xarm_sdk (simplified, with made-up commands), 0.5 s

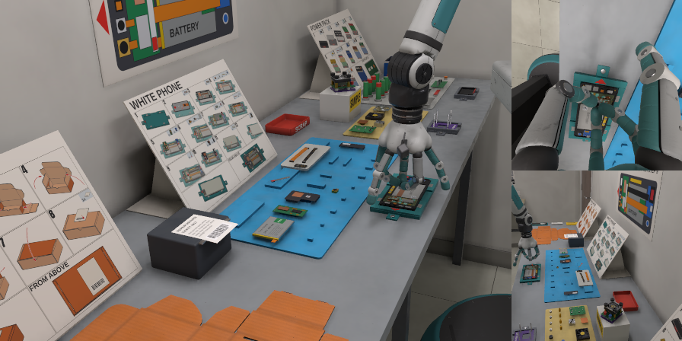R 407 250 59, 3 1 -100, 47 -88 0, 6, tips 0 -12 133, 90 -29 145, 7 8 132, -7 8 133, -89 -29 145. Base. Camera 519 1361 576, 16 -90 -39, -99 -15 -6
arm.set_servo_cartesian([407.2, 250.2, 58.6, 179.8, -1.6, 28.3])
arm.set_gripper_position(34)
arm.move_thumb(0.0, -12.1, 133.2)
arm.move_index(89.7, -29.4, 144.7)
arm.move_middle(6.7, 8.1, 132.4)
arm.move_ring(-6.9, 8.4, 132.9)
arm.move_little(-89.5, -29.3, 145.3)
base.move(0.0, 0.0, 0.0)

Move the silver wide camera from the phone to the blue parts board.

arm.set_servo_cartesian([432.4, 218.3, 58.9, 179.8, -1.6, 28.3])
arm.set_gripper_position(0)
arm.move_thumb(0.0, -2.7, 126.0)
arm.move_index(89.6, -29.2, 145.1)
arm.move_middle(0.8, 1.5, 126.1)
arm.move_ring(-0.9, 1.4, 125.7)
arm.move_little(-89.1, -29.4, 145.5)
base.move(0.0, 0.1, 0.0)
